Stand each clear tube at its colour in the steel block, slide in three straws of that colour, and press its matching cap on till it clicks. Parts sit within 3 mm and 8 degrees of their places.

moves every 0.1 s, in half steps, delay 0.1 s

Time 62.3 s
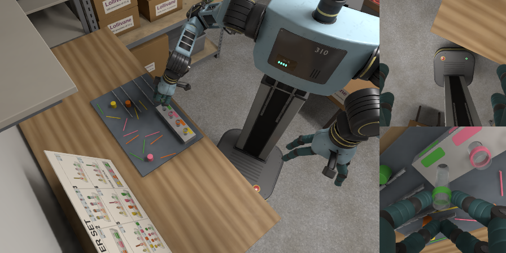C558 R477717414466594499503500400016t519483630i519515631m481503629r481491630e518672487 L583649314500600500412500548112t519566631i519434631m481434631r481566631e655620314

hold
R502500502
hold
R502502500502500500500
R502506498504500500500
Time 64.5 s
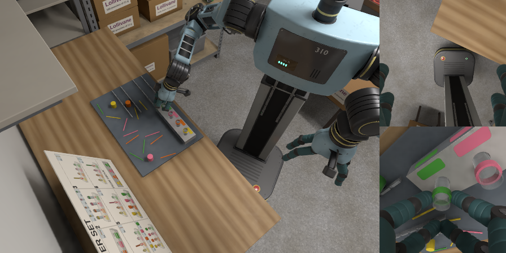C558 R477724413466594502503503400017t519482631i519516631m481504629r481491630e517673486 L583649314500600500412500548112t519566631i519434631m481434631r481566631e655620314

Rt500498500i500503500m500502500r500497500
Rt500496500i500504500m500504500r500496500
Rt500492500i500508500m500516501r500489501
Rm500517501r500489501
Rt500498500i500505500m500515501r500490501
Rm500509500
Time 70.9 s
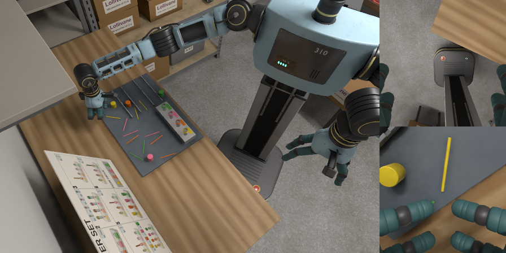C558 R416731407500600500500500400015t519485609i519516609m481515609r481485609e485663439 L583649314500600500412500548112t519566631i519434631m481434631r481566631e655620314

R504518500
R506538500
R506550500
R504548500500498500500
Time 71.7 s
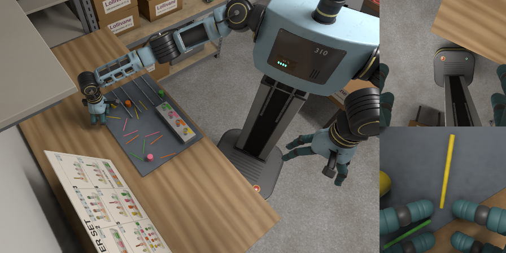C558 R416742406500600500500500400015t519485609i519516609m481515609r481485609e485664431 L583649314500600500412500548112t519566631i519434631m481434631r481566631e655620314

hold
hold
Rt500505500i500495500m500495500r500505500
hold
hold
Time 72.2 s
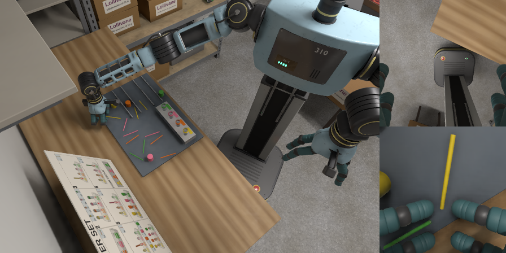C558 R416742406500600500500500400011t519487609i519514609m481514609r481486609e485664431 L583649314500600500412500548112t519566631i519434631m481434631r481566631e655620314

Rt500505500i500496500m500495500r500504500
Rt500504501i500496501m500495501r500504501
Rt500504501i500496501r500504501
Rt500504501i500496501m500495501r500504501
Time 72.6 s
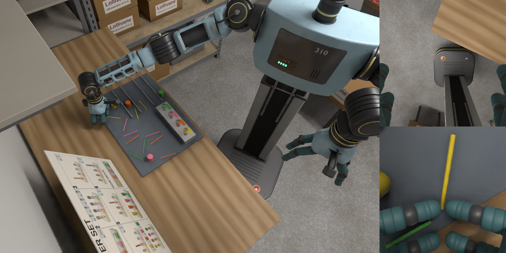C558 R416742406500600500500500400001t519492609i519509609m481508609r481491609e485664431 L583649314500600500412500548112t519566631i519434631m481434631r481566631e655620314

Rt500502500m500498500
Rt500502498i500496497m500495496r500504497
Rm500496496
Rt500503498i500496497m500495496r500505497
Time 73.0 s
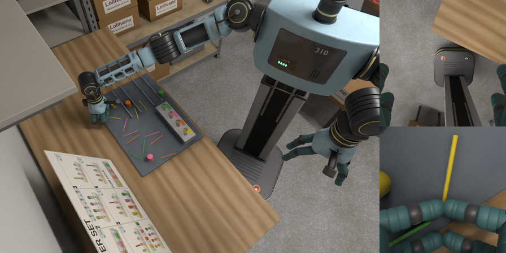C558 R416742406500600500500500400000t519495609i519507609m481506609r481493609e485664431 L583649314500600500412500548112t519566631i519434631m481434631r481566631e655620314

R504500502
Ri500497499
hold
R504496502t500502499
R504488502e494496512
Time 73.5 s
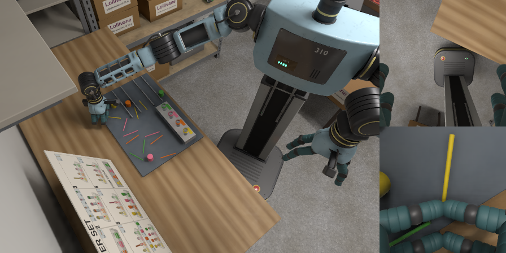C558 R416742406500600500500500400000t519495608i519506608m481506609r481494609e485664431 L583649314500600500412500548112t519566631i519434631m481434631r481566631e655620314

R506468500496502500500e494496542
R512448498490502500500i500496498m500495497
R528436498474500500500t500503498i500496497r500505497
R546432493454500503500i500495496m500494496r500506496
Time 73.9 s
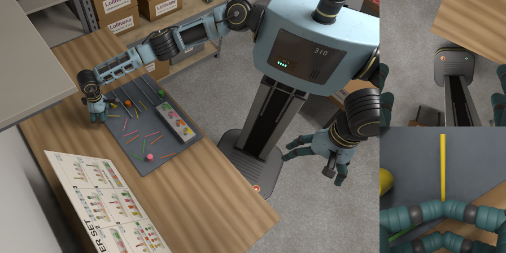C558 R416737406500600497499497400000t519495609i519506609m481506609r481494609e485663442 L582649314500600500412500548112t519566631i519434631m481434631r481566631e655620314

R560436487440498503500t500504498
R570440479432498503500t500504497i500494495m500493494r500507495e538478642
R584446467422494503500i500493495m500492494e563512623
R594446463412492507500t500505496i500492494r500508494e597558607
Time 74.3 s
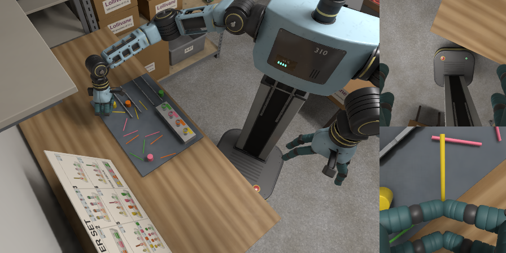C558 R426728403497594465501465406000t519495609i519506609m481505609r481494609e491661467 L583649315500600500412500548112t519566631i519434631m481434631r481566631e655620314

R600444467406484515500m500491493
R602438471406476529500t500506496i500491493r500509493
R606438471412472543500m500490493
R610436469417470555500t500506495i500490492m500490492r500510492
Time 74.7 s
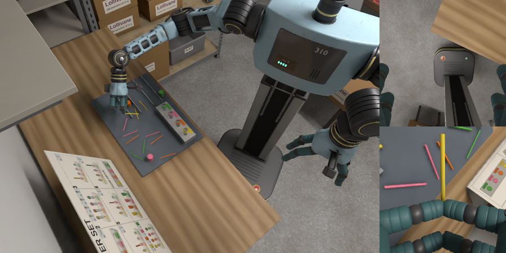C558 R442718395496564424515425436000t519495609i519506609m481505609r481494608e512676479 L583649314500600500412500548112t519566631i519434631m481434631r481566631e655620314

R618438471423472565500
R624440475429476573500t500507494i500489491m500489491r500511491
R634444478437480581500e660570456
R642448482445484587500t500508493i500488489m500488489r500512490e659554448
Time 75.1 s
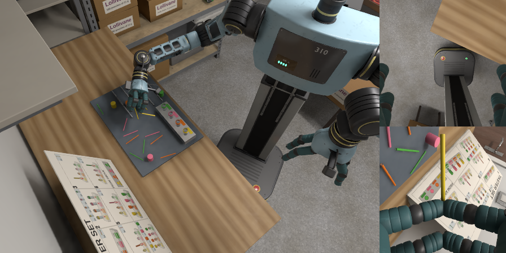C558 R462708389493525403552418475000t519495609i519506609m481505609r481495608e537690476 L583649314500600500412500548112t519566631i519434631m481434631r481566631e655620314

R650454480461488592500e659530450
R656462474479492598500i500487488m500487488r500513489
R652476472493496600500
R642488474499496598500t500509492i500486488m500486488r500514488e624468487
